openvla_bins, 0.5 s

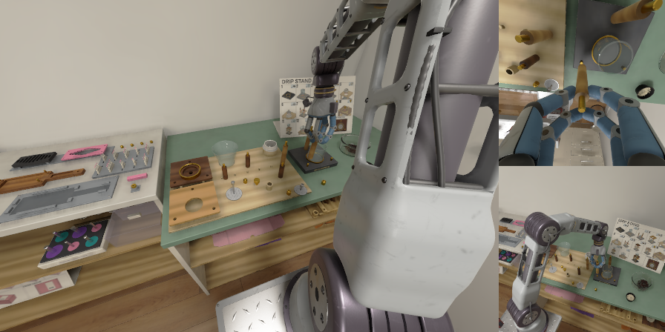R 260 -98 615, 12 86 49, 88 -32 34, 13, tips 18 -14 146, 18 15 146, -18 6 142, -18 -5 142. Head -18 43. Camera 1313, 0 -74 -68

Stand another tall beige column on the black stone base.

127 140 139 126 127 129 0 128 128 128 128 128 128 128 128 128 128 128 128 128 128
